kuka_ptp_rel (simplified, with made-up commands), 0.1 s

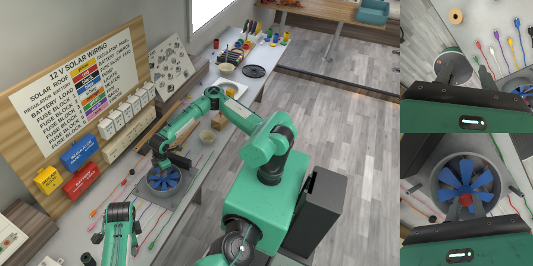R joints 93 25 -97 104 91 -83 -162, 536 -42 102, 0 0 -100, -87 49 0, 26. L joints 114 75 -101 131 102 -95 -74, 408 336 208, 0 0 -100, 76 -65 -1, 56. Torso joints 598. Base. Camera 14 584 1160, 33 -63 -70, -88 -47 1

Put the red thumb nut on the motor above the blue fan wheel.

R: PTP_REL {A1 -0.45, A2 -0.05, A3 -0.27, A4 -0.01, A5 -0.51, A6 0.35, A7 0.10}
R: GRIP(16.5)
